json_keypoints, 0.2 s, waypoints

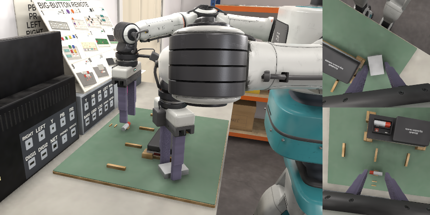R 557 -41 907, 0 0 -100, 3 100 0, 59. L 370 168 873, 0 1 -100, -59 81 1, 57. Base. Camera 257 773 1267, 21 -91 -36, -97 -24 3
{"right": {"points": [557.5, -41.2, 1026.7, 555.8, -80.1, 906.5, 558.1, -1.2, 906.8]}, "left": {"points": [370.3, 167.3, 993.2, 347.0, 198.9, 873.5, 392.3, 136.9, 873.0]}, "base": [0.0, 0.0, 0.000]}

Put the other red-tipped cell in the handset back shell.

{"right": {"points": [557.1, -40.4, 1025.5, 556.4, -79.3, 905.4, 558.7, -0.4, 905.7]}, "left": {"points": [370.2, 167.3, 993.2, 347.0, 198.9, 873.5, 392.2, 136.8, 873.0]}, "base": [-0.1, 0.0, 0.000]}
